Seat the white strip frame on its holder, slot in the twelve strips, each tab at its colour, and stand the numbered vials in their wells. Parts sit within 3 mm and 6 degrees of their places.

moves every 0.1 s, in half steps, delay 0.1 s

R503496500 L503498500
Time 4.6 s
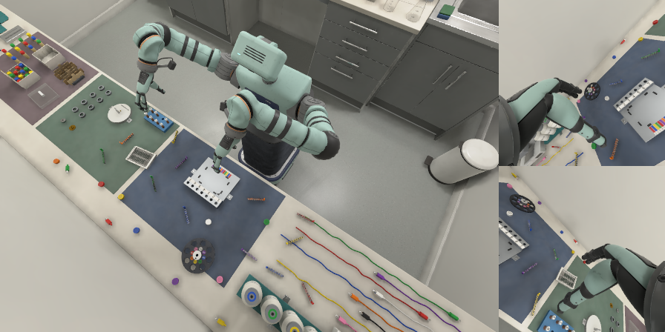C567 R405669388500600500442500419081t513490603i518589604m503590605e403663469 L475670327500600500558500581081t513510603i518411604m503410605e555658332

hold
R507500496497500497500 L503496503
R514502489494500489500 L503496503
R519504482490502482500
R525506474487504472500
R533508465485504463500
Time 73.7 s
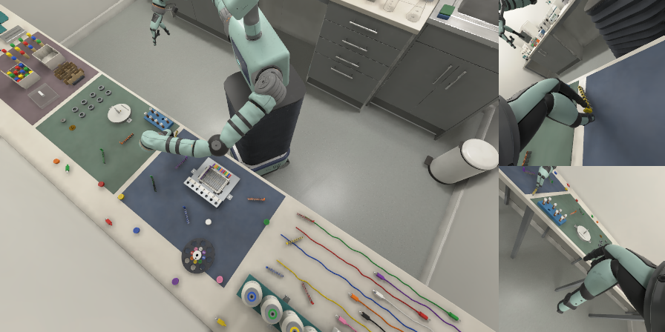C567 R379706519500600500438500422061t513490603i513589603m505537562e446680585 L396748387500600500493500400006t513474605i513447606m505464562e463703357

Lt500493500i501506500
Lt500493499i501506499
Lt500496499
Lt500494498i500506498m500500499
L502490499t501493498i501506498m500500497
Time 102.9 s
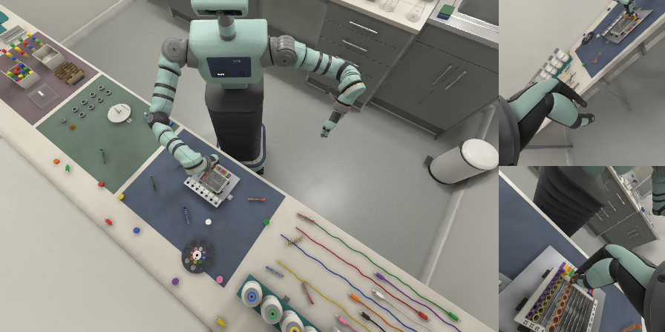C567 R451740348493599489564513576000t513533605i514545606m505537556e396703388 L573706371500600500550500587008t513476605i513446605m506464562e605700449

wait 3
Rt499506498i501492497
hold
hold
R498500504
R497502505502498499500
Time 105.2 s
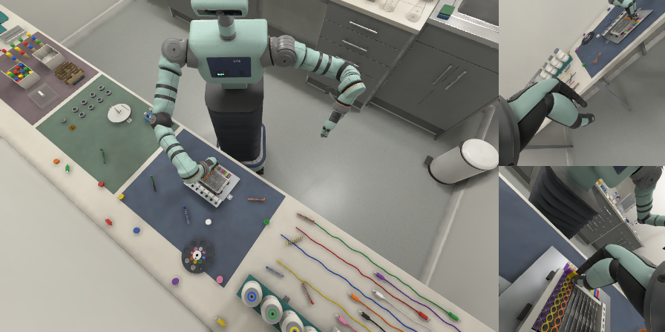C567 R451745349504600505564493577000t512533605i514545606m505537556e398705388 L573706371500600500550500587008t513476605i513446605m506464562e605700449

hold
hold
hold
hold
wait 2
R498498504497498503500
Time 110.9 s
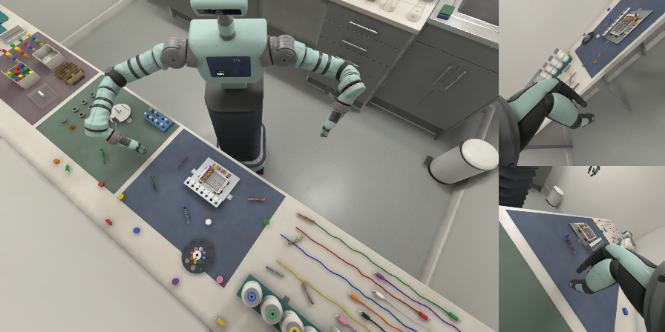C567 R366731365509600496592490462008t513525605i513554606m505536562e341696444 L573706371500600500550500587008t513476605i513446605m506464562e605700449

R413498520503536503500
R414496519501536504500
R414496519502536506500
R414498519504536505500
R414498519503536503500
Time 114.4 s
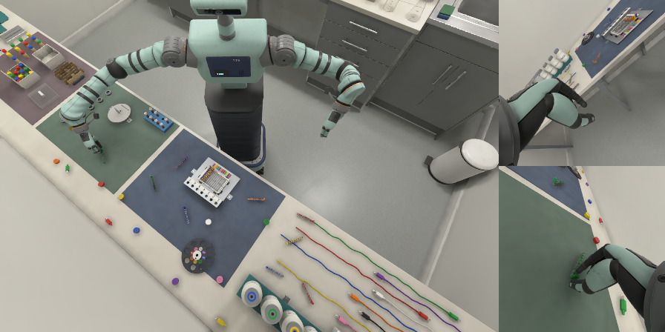C567 R306747378500600500527500404008t513525605i513554606m505536562e340696458 L572706371500600500550500587008t513476605i513446605m506464562e605700449

hold
hold
R500496503t500506500i500493500
hold
Rt500506500i501492500
Rt500506500i501492499
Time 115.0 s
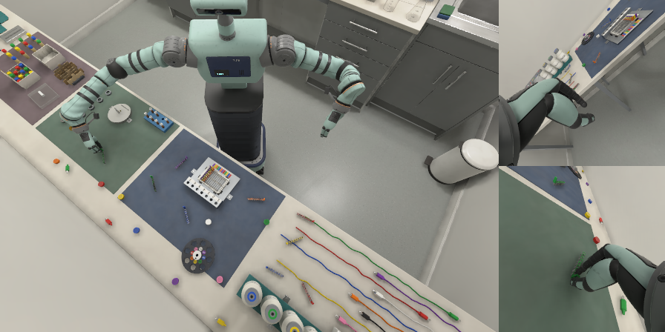C567 R306747378500600500527500404000t513530605i513549606m505536562e340696458 L572706371500600500550500587008t513476605i513446605m506464562e605700449

Rt500506500
Rt500503499
Rt500506497i501493497m500500499
Rm500500497
Rt501508497i501492497
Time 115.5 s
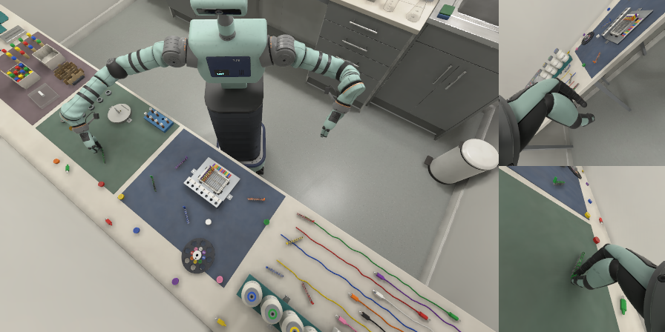C567 R306747378500600500527500404000t512532605i514544606m505536561e340696458 L572706371500600500550500587008t513476605i513446605m506464562e605700449

Rt501508498m500500497
R503492503m500500497
R503484503
R501472502
R501458502
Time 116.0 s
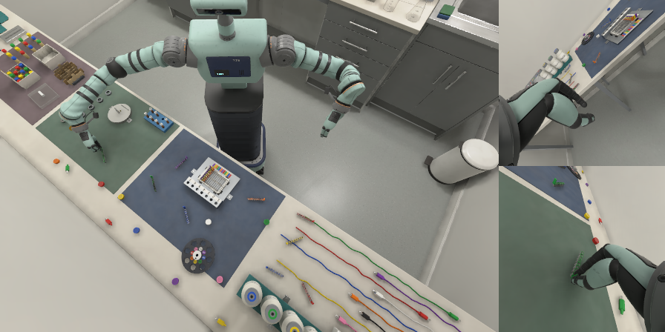C567 R306745378500600500527500404000t512532605i514545606m505536557e340695458 L572706371500600500550500587008t513476605i513446605m506464562e605700449

R501456502
R501466502
R501478502
R501488502
hold
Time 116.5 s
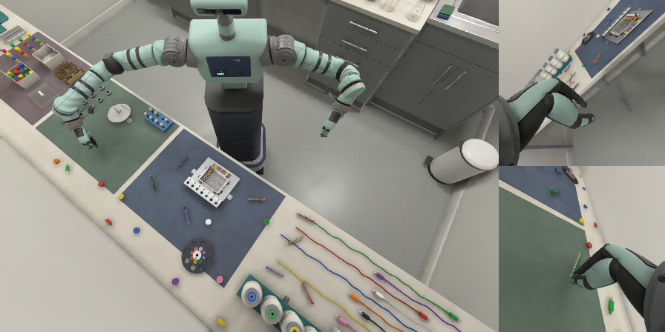C567 R306737378500600500527500404000t512532605i514545606m505536557e339690459 L572706371500600500550500587008t513476605i513446605m506464562e605700449

hold
R501488504500502500500
R504480505497508500500e496480514
R510472510496514498500
R520466515496516498500
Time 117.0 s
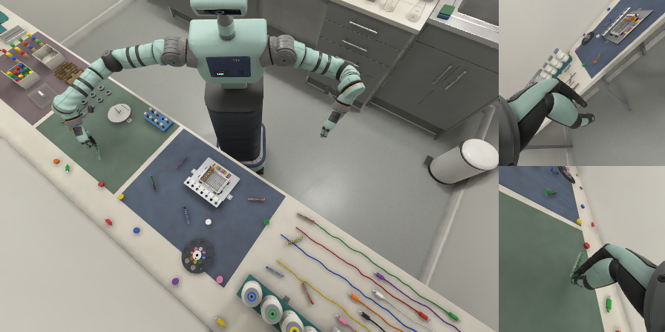C567 R307735378500600499523499403000t512532605i514545606m505536557e338688461 L572706371500600500550500587008t513476605i513446605m506464562e605700449

R520472515496512498500
R516482510497508500500
R509492505497504500500
hold
hold
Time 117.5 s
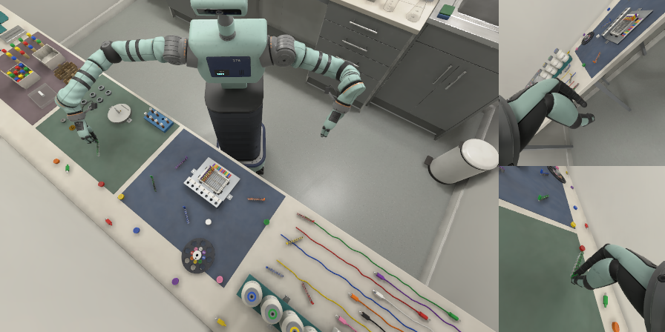C567 R310730381501600496515496401000t512532605i514545606m505536557e338683469 L573706371500600500550500587008t513476605i513446605m506464562e605700449

hold
hold
B501503499
B504508497
R504494502 B507514495
B510520492
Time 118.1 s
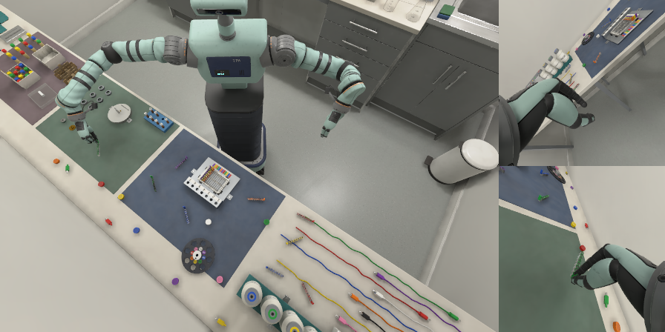C567 R311731381501600495514495401000t512532605i514545606m505536557e340683469 L573705370501600499550500587008t513476605i513446605m506464562e607700448

B513525490
B516530488
B518535487
Rt502508498m500501499 B521540485
B523544483
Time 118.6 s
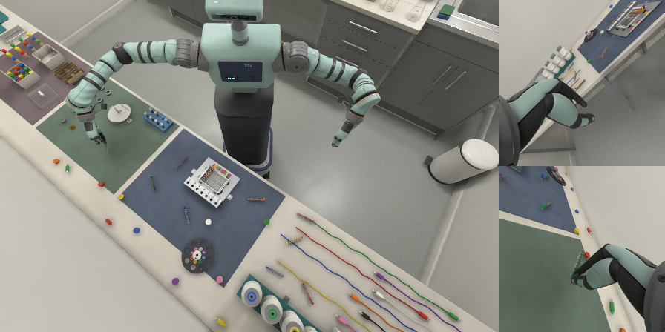C567 R322730379501600496510495401000t512532605i514545606m505536557e354683466 L584706358500600500553500585008t513476605i513446605m506464562e620700434

B525548481
B527551479
B529554478
B530557478
B532560477
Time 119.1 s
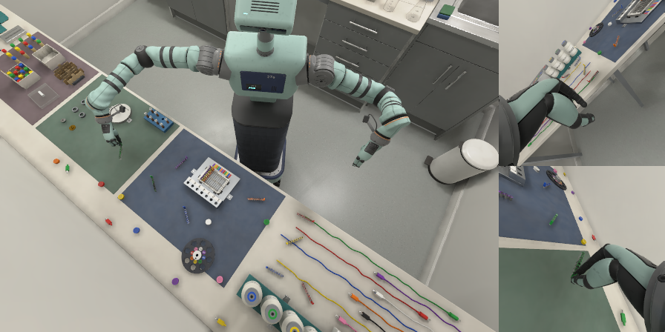C567 R343730376500600495503495400000t513533605i514545606m505537556e381683460 L602706335500600500560500580008t513476605i513446605m506464562e644700408

B533561476
R503496500 B533562475
B533563475
B533563475
B533562475
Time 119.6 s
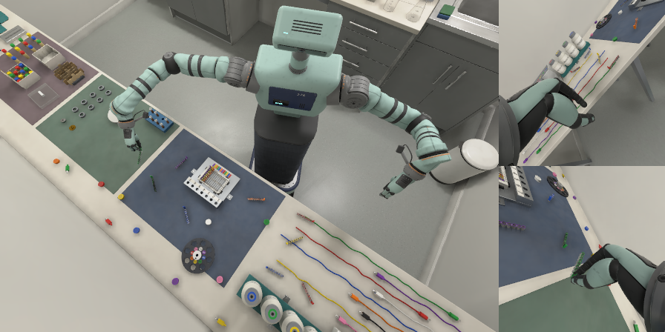C567 R368730368500600495493496400000t513533605i514545606m505537556e414683449 L622706303500600500567500574008t513476605i513446605m506464562e670700372

B533562476
B532560476
L501498502 B531558477
B530556478
B528553479
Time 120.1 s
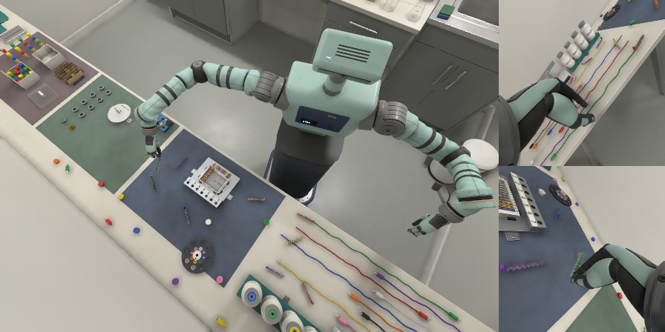C567 R392730359499600496484496401000t513533605i514545606m505537556e445683435 L639706270500600500574500568008t513476605i513446605m506464562e693700335

B527550480
B525547482
B522543483
B519538485
B517533487
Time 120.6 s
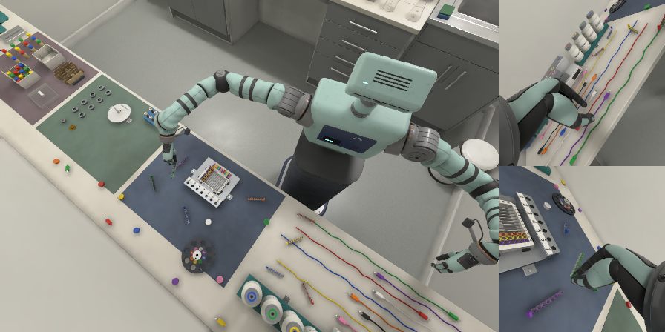C567 R410730350499600496477496403000t513533605i514545606m505537556e469683422 L650706243500600500578500562008t513476605i513446605m506464562e709700303

L497494505500500500500 B515528489
B512523491
B509517493
B506512495
B503506498
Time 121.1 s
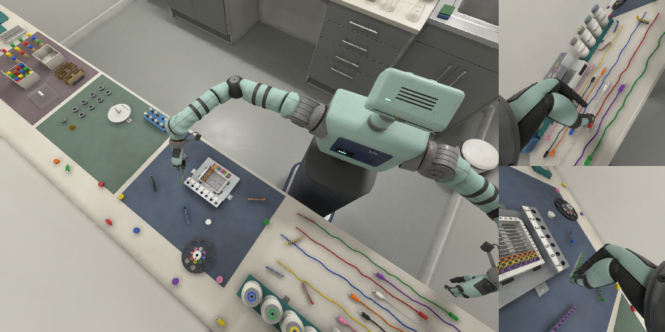C567 R420730345499600496473496404000t513533605i514545606m505537556e481683414 L655706228500600500581500559008t513476605i513446605m506464562e716700286

hold
hold
L498496504
hold
hold
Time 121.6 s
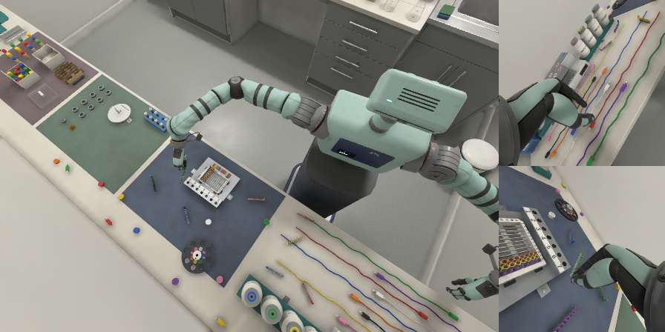C567 R420730345499600495472495404000t513533605i514545606m505537556e483683413 L655705227500600500581500558008t513476605i513446605m506464562e717700284

hold
hold
hold
R513492503498504501500
R528488505496510501500
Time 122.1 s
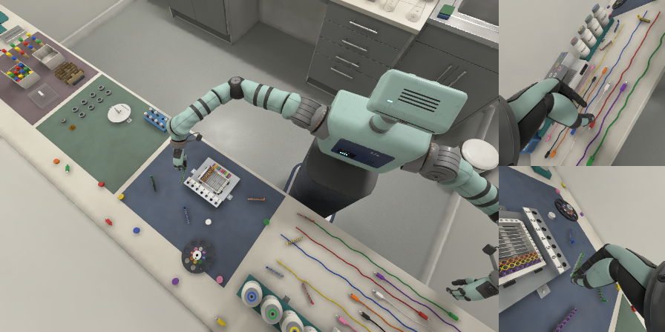C567 R421730344499600496473496404000t513533605i514545606m505537556e483683413 L655706227500600500581500558008t513476605i513446605m506464562e717700284

R553488508493520501500
R576492510491528502500
R590496511490530503500
R593502512488532502500e558514564
R586520510490532503500e556542552
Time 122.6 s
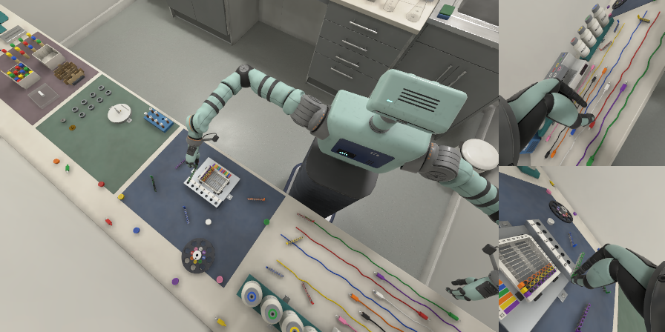C567 R436729346495599490454489412000t513533605i514545606m505537556e493680428 L655706227500600500581500558008t513476605i513446605m506464562e717700284

R573536507490530503500e552554538 Le499500498
R548542505491524502500e539554522
R521542503494516502500
R506528501498508501500
hold
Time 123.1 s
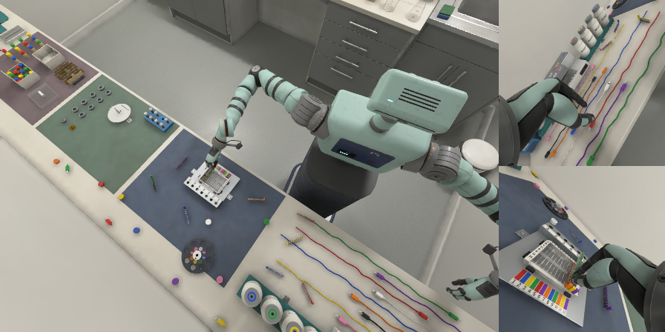C567 R452738347488598483434480428000t513533605i514545606m505537556e505694437 L655706227500600500581500558008t513476605i513446605m506464562e717700284

hold
R501498502500500500500
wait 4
R500496503
hold
R500498503
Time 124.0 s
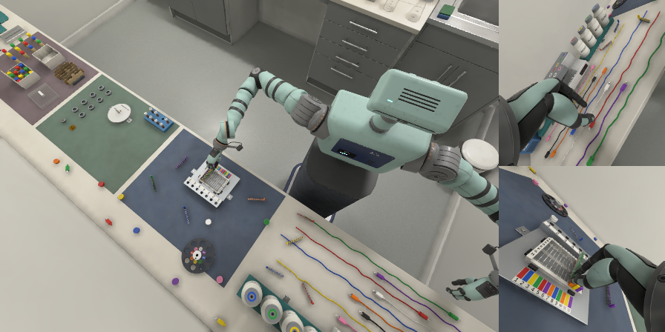C567 R452740347488598484433480428000t513533605i514545606m505537556e506695437 L655706227500600500581500558008t513476605i513446605m506464562e717700284

hold
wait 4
R501498502498496501500
R503500500498494504500
R503506500495496504500
R501510502494498505500
